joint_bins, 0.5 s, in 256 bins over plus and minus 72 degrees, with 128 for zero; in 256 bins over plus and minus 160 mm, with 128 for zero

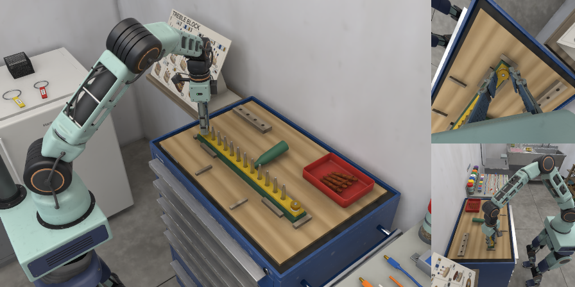R joints 22 41 48 96 -35 59 -104, 538 102 76, 1 0 -100, 63 77 0, 34. Torso joints 439. Base. Camera -55 -866 905, 43 65 -63, 81 -58 -6

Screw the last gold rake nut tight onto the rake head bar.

131 130 133 128 124 129 107 0 128 128 128 128
